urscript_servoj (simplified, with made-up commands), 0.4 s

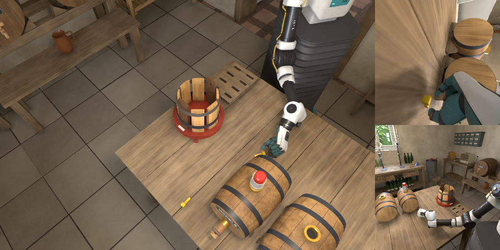R joints 19 8 66 -47 -45 3, 556 -425 794, 3 -79 -62, 100 4 0, 17, tips 15 24 124, 15 70 126, 7 43 74, -10 40 66, -21 39 59. Torso joints 355. Base. Camera 1023 -812 1909, -52 5 -85, 17 98 -5
servoj([0.3330, 0.1371, 1.1514, -0.8159, -0.7773, 0.0514])
rq_move(210)
set_thumb([0.015, 0.024, 0.124])
set_index([0.015, 0.070, 0.126])
set_middle([0.007, 0.043, 0.074])
set_ring([-0.010, 0.040, 0.066])
set_little([-0.021, 0.039, 0.059])
set_torso([0.355])
set_base([0.000, 0.000, 0.0000])

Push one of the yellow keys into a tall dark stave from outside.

servoj([0.3207, 0.1361, 1.1017, -0.8558, -0.7210, 0.0962])
rq_move(245)
set_thumb([0.015, 0.032, 0.124])
set_index([0.016, 0.058, 0.126])
set_base([0.000, 0.000, 0.0002])
